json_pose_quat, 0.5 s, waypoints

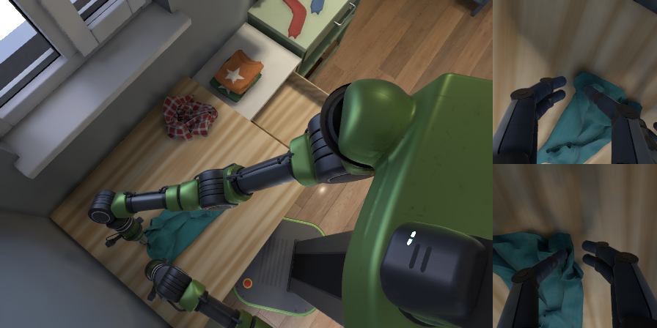R 592 1 805, 6 3 -100, 83 -56 3, 22, tips 0 -20 145, 12 19 146, -12 19 146. L 454 103 810, 0 0 -100, 98 -18 0, 26, tips 0 22 146, 12 -21 147, -12 -21 147. Base. Camera 235 4 1918, 3 -28 -96, -98 -20 3
{"right": {"position": [0.592, 0.001, 0.805], "rotation": [0.001, 0.884, 0.467, 0.034], "gripper": 0.022, "thumb": [0.000, -0.020, 0.145], "index": [0.012, 0.019, 0.146], "middle": [-0.012, 0.019, 0.146]}, "left": {"position": [0.454, 0.103, 0.810], "rotation": [0.001, -0.767, -0.642, 0.000], "gripper": 0.026, "thumb": [0.000, 0.022, 0.146], "index": [0.012, -0.021, 0.147], "middle": [-0.012, -0.021, 0.147]}, "base": [0.000, 0.000, 0.000]}

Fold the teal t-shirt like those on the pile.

{"right": {"position": [0.590, 0.002, 0.782], "rotation": [0.004, 0.883, 0.468, 0.036], "thumb": [0.000, -0.020, 0.146], "middle": [-0.012, 0.019, 0.147]}, "left": {"position": [0.454, 0.103, 0.787], "rotation": [-0.002, -0.767, -0.642, -0.001], "thumb": [0.000, 0.022, 0.145], "index": [0.012, -0.022, 0.147]}}
